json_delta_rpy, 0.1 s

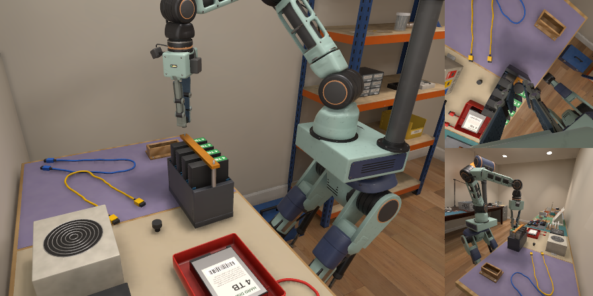R 505 -48 232, -1 -1 -100, -58 -82 1, 23. Base. Camera 696 808 569, -30 -84 -44, -94 33 1

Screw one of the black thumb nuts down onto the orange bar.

{"arm": {"position": {"x": 0.0, "y": -0.1, "z": -5.1}, "grip": 0.00}}
